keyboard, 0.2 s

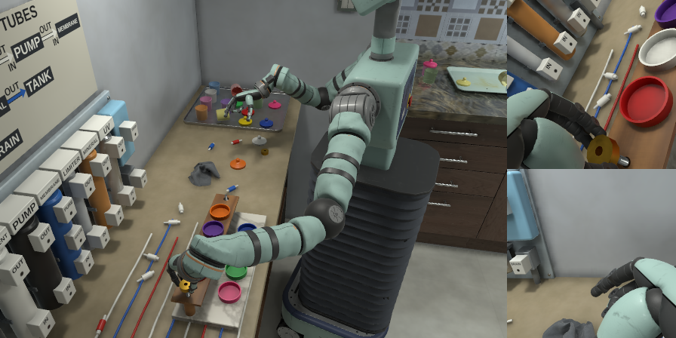R -55 666 1220, -27 62 -74, -94 0 35, 47, tips 13 -2 104, 13 80 105, 5 37 62. L -153 746 586, -2 100 1, 76 2 -65, 22, tips 13 -20 104, 20 -55 106, 5 -55 105. Base. Camera 1727, 0 59 81, 100 0 0

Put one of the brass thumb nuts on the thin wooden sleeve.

L> f4 x15 index -1 1 -1
